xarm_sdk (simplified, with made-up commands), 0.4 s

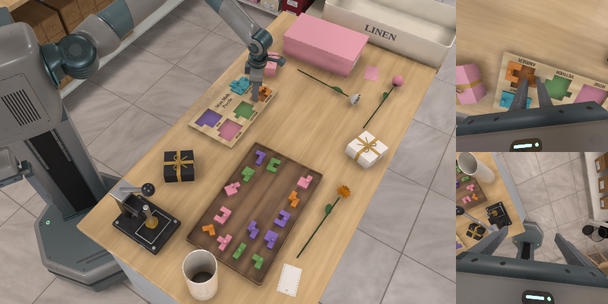R 520 1 402, 0 0 -100, 0 -100 0, 128. L 161 805 33, 0 0 -100, 82 -57 0, 22. Base. Camera 1048 244 1142, -51 25 -82, 45 89 0
right.set_servo_cartesian([520.1, 1.1, 401.5, 179.9, 0.1, 0.0])
right.set_gripper_position(850)
left.set_servo_cartesian([161.3, 805.3, 33.0, -179.9, -0.1, 55.6])
left.set_gripper_position(145)
base.move(0.0, 0.0, 0.0)

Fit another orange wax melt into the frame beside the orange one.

right.set_servo_cartesian([520.2, 1.3, 401.6, 180.0, 0.0, 0.0])
left.set_servo_cartesian([161.6, 805.6, 42.0, -180.0, -0.1, 55.6])
left.set_gripper_position(177)
base.move(-0.1, 0.1, 0.0)
